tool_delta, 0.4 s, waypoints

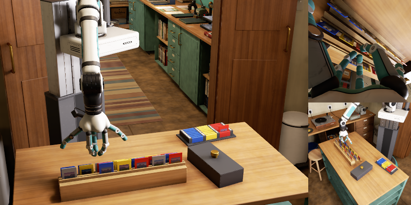R -203 728 1333, 1 100 0, 100 -1 -3, 152, tips 0 -119 127, 14 -4 146, 69 95 129, -10 13 147, -15 -5 147. Base. Camera 858, 0 38 93, 100 0 0

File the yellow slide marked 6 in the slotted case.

R473463535501500500501t500501501i500500500m500500500r500500500l501500500 B500500500
